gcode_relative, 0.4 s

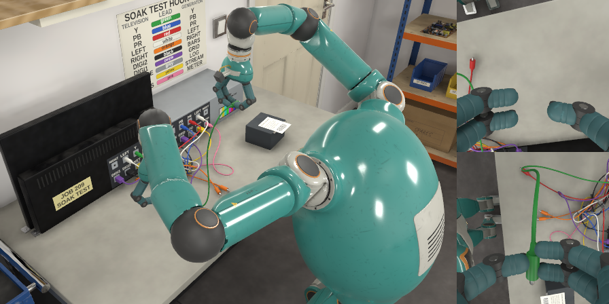R 334 113 1201, 8 2 -100, 100 4 8, 5, tips 0 -12 128, 12 10 130, -12 11 131. L 345 397 1054, 11 -4 -99, 23 97 -1, 26, tips 0 22 129, 12 -21 131, -12 -21 131. Base. Camera -318 931 1785, 52 -63 -57, -77 -64 1

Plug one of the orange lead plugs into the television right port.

T1 G91 G1 X15.5 Y-98.7 Z17.3 A0.1 B0.8 C2.8 S0.0
T2 G91 G1 X0.7 Y-1.7 Z0.0 A0.0 B0.0 C1.0 S26.2
